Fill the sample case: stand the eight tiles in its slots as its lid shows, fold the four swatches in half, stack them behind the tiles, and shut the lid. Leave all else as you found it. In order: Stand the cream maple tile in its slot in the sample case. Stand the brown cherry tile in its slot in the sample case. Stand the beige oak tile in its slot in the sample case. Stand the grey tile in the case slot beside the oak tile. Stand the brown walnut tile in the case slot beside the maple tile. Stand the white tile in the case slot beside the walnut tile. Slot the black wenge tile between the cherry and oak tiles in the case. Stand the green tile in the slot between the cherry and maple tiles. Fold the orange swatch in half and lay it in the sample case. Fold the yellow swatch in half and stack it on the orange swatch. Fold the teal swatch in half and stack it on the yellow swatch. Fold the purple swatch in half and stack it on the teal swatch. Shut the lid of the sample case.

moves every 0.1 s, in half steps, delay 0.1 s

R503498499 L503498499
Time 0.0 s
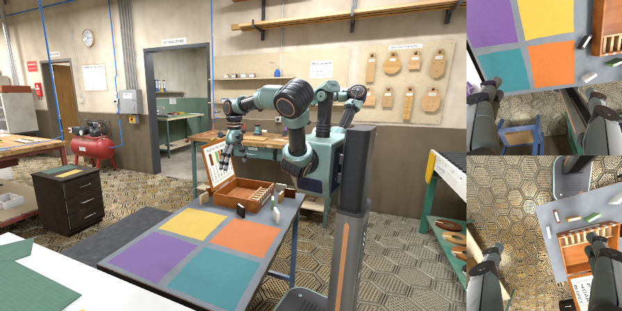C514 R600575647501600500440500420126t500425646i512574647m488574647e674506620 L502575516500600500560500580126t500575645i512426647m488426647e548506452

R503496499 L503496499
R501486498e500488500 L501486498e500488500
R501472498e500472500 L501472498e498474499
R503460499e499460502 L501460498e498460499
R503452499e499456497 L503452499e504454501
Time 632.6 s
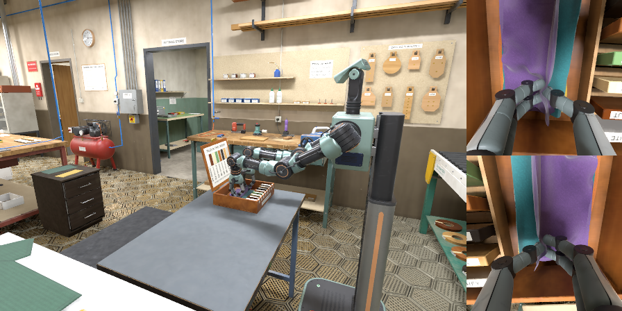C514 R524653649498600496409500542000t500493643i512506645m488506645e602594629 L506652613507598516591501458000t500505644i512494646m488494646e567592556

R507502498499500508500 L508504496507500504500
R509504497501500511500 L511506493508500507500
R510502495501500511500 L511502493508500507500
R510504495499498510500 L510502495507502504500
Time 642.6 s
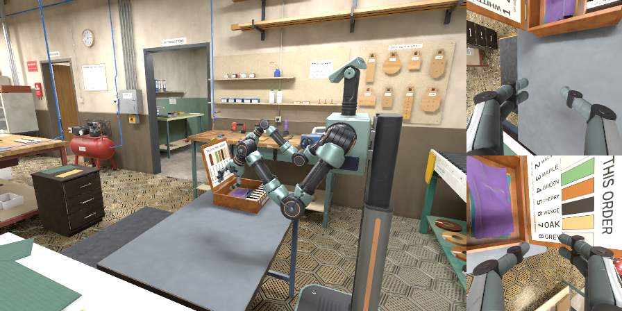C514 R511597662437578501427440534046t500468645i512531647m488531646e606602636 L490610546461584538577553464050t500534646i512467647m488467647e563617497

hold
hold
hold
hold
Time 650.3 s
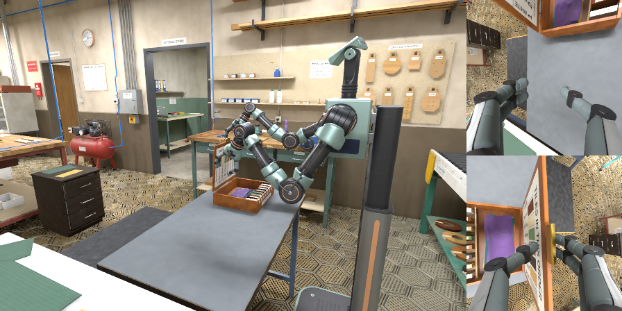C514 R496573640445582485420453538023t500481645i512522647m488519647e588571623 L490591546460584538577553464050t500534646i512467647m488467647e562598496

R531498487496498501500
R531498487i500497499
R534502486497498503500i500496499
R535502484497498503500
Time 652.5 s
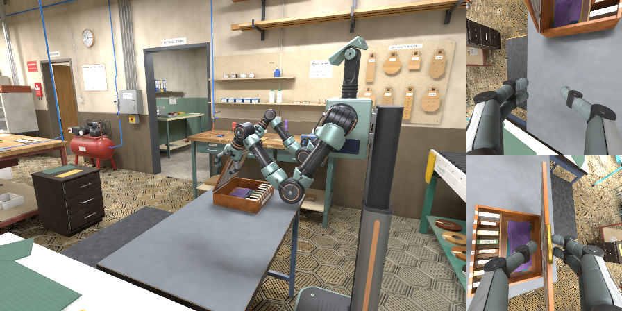C514 R520581629438575477423447536022t500480646i512519646m488519647e609593618 L490591546460584538577553464050t500534646i512467647m488467647e562598496

R529518488499498508500
R532522485499498508500
R534524486501498509500
R534526486501496509500
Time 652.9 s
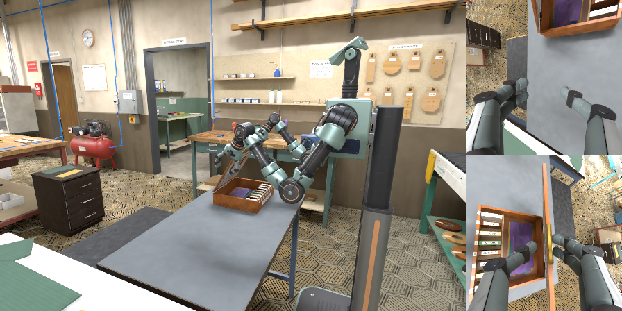C514 R526585626434571476426443535022t500480646i512519647m488519647e618599615 L490591546460584538577553464050t500534646i512467647m488467647e562598496

R532528485499496510500
R532528485499496510500
R531530487501498509500i500499500
R531530487503498509500
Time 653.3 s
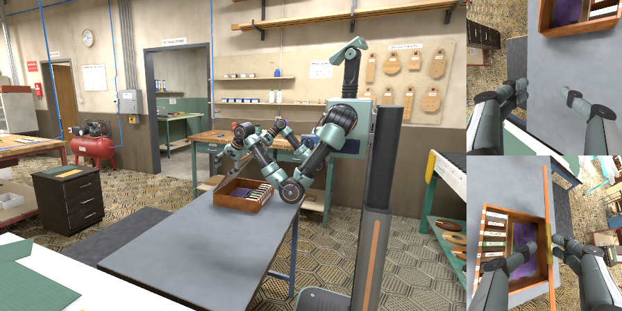C514 R532591623430566475429438533022t500480646i512519647m488520647e630604613 L490591546460584538577553464050t500534646i512467647m488467647e562598496

R530530486503500509500
R528530486505500510500i500500499
R527532488506500508500
R527534488506500508500i500501500
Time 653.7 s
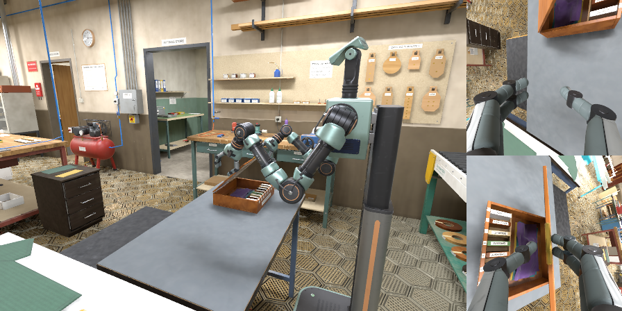C514 R537597621425562477434432531022t500480646i512519646m488520647e642607608 L490591546460584538577553464050t500534646i512467647m488467647e562598496

R527534488504500508500
R525534487503502509500
R525536489505502510500
R525536489505500510500
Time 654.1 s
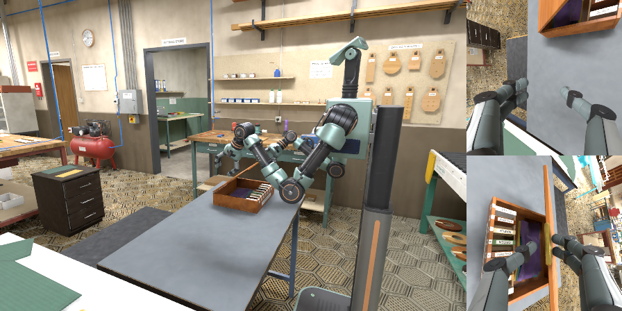C514 R542605618422558479438427530023t500480646i512520647m488520647e654608602 L490591546460584538577553464050t500534646i512467647m488467647e562598496

R522536490505500510500m500499499
R520536490503500509500
R520538490504500508500
R519538492506502508500
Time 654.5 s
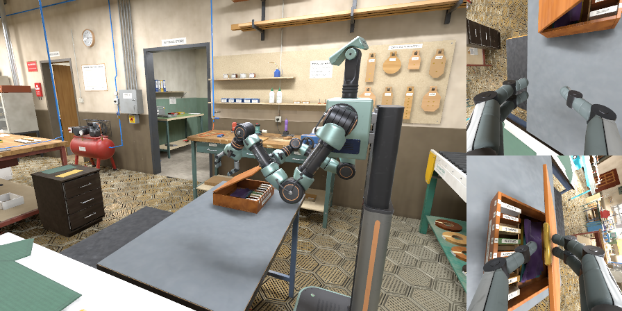C514 R546612616418554481443422527022t500480646i512520647m488519646e664607597 L490591546460584538577553464050t500534646i512467647m488467647e562598496

R519538492505502510500
R518538491505500510500
R514536494505500510500
R513536494503500509500m500500501
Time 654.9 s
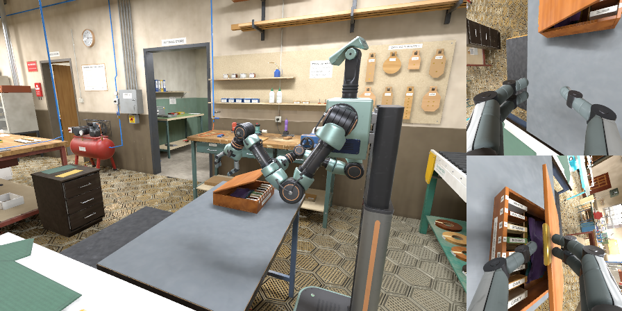C514 R550620615414549484448418524022t500480646i512520647m488519646e672605592 L490591546460584538577553464050t500534646i512467647m488467647e562598496

R512534495503502509500
R512532495504502508500
R510530495506500508500
R508530494506500508500
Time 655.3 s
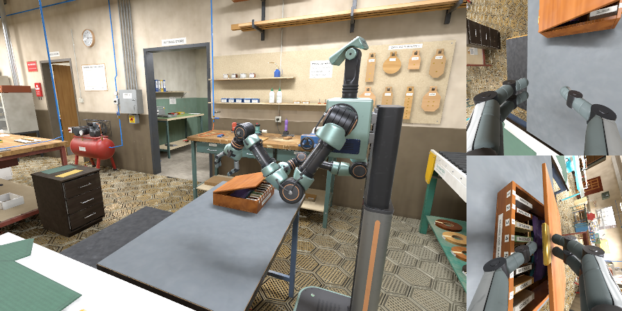C514 R552627614412544486453414522023t500480646i512520647m488520647e676603589 L490591546460584538577553464050t500534646i512467647m488467647e562598496

R508530496504500508500
R508528496502500507500
R507522498502500507500
R504520499503500505500
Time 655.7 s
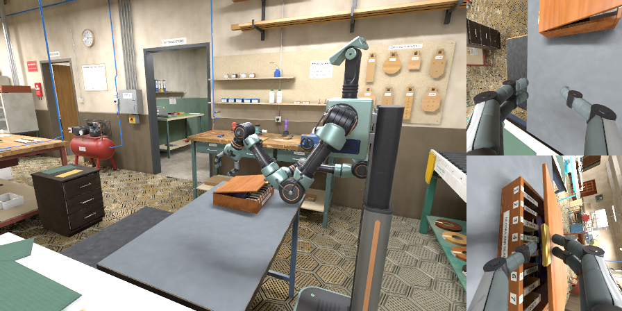C514 R553633613409540487458411520023t500480646i512520647m488520647e678603588 L490591546460584538577553464050t500534646i512467647m488467647e562598496

R504518499503500505500
R504510499
hold
hold
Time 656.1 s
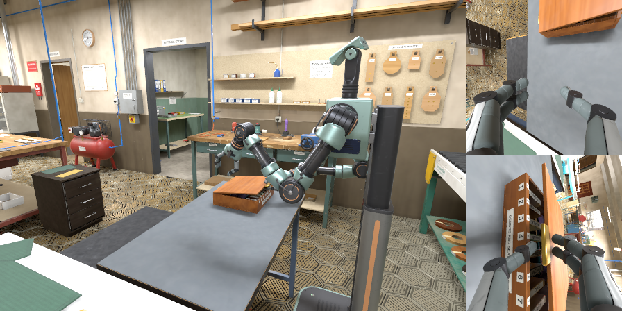C514 R553636613408537487461410519023t500480646i512520647m488520647e678602588 L490591546460584538577553464050t500534646i512467647m488467647e562598496

hold
R501506498501500503500
R503512499503500503500
R503516497503502505500
R505516497
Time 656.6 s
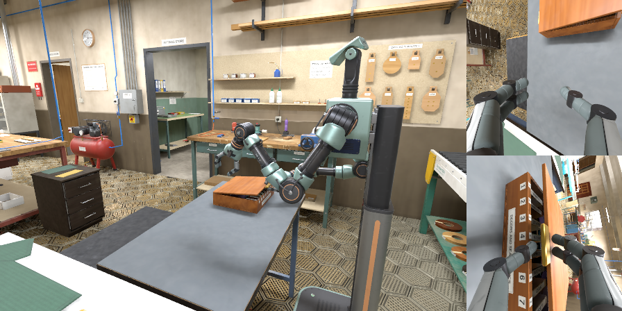C514 R553638613408536488462409517023t500480646i512520647m488520647e678602587 L490591546460584538577553464050t500534646i512467647m488467647e562598496

R505516497501500504500
R504516499503500505500
R504514499
R504512499503500503500
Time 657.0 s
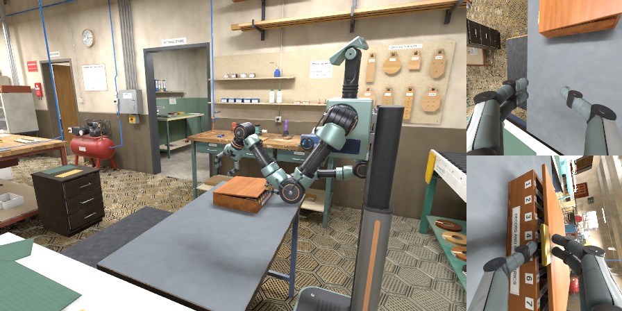C514 R554642613406533489465408517023t500480646i512520647m488520647e678602587 L490591546460584538577553464050t500534646i512467647m488467647e562598496

R503510499503500505500
R503512499
R503508499501500503500
R503506499501500503500
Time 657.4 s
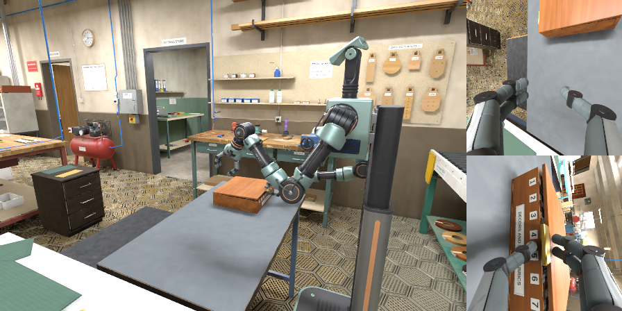C514 R554644613406532489467407515023t500480646i512520647m488520647e678602587 L490591546460584538577553464050t500534646i512467647m488467647e562598496

R503504499501500503500
R503504499
hold
hold
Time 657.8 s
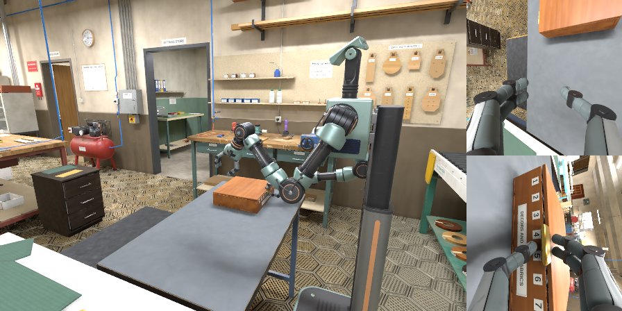C514 R554645613405530489468406515023t500480646i512520647m488520647e678602587 L490591546460584538577553464050t500534646i512467647m488467647e562598496

R500498500
hold
hold
R503500499
R503502499
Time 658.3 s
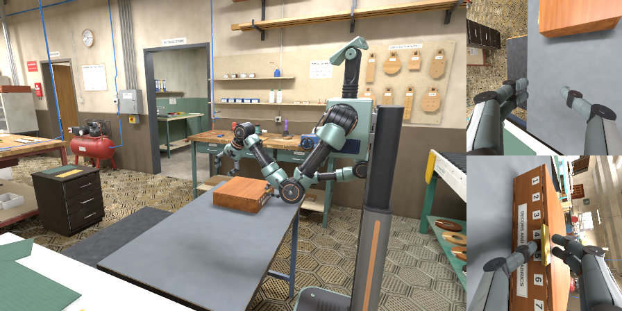C514 R554646613405530489468406515022t500480646i512520647m488520647e678603587 L490591546460584538577553464050t500534646i512467647m488467647e562598496

hold
R502502501
Rm500500499
hold
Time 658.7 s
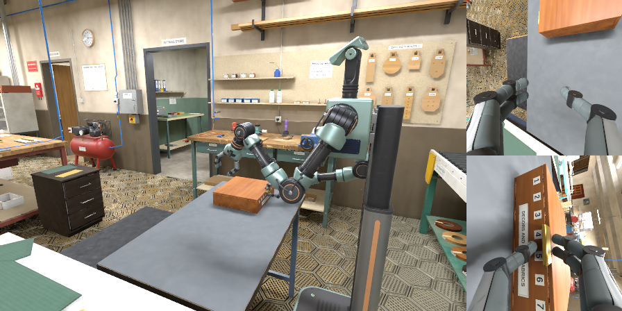C514 R554646613405530489468406515023t500480646i512520647m488521647e678603587 L490591546460584538577553464050t500534646i512467647m488467647e562598496

Rm500499499
hold
Rt500495500i500504500m500502500
R503494499t500494500i500506500m500505500
R505490497t500496500i500503500m500503500
R512492495499500502500t500490500i500510500m500510500
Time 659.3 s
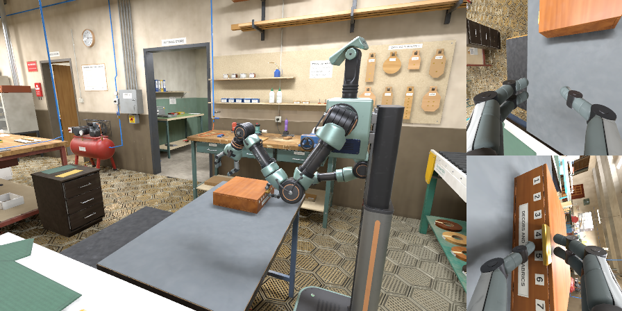C514 R554645613405531489468406515032t500475646i512524647m488524647e678602587 L490591546460584538577553464050t500534646i512467647m488467647e562598496

R517494493t500491500i500509500m500509500
R522496490
R522496490
R524496491
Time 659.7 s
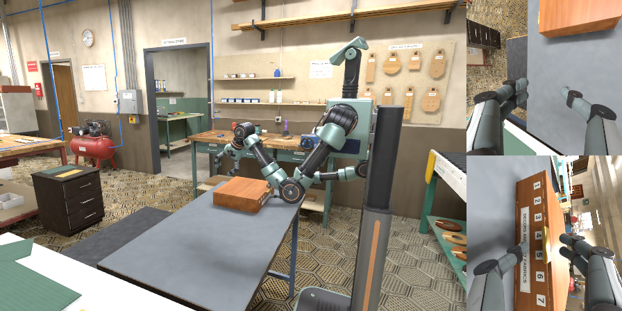C514 R558645611405530489469406515049t500466646i512532647m488533647e682601586 L490591546460584538577553464050t500534646i512467647m488467647e562598496

R523492493t500496500i500504500m500504500
R528482496t500488500i500512500m500512500
R532472504t500485500i500515500m500515500
R537464510
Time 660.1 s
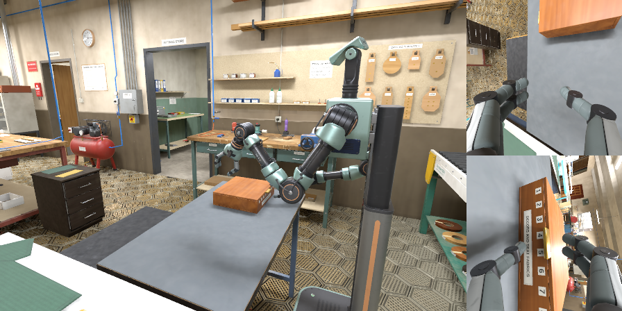C514 R564642610405530489469406515068t500457646i512542647m488542647e687598586 L490591546460584538577553464050t500534646i512467647m488467647e562598496

R536462512
R536460513m500502500
R531458516
R528452517
